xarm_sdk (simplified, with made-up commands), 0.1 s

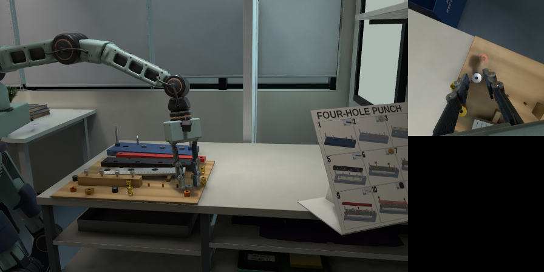R 705 -280 36, 9 -18 -98, -91 -41 0, 35. Base. Camera 684 -1317 439, 6 97 -25, 100 -7 -2
arm.set_servo_cartesian([705.1, -280.0, 36.4, -179.8, -11.8, -65.6])
arm.set_gripper_position(215)
base.move(0.0, 0.0, 0.0)

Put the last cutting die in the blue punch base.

arm.set_servo_cartesian([705.0, -279.9, 36.5, -179.8, -11.8, -65.6])
arm.set_gripper_position(0)
base.move(-0.1, -0.2, 0.0)
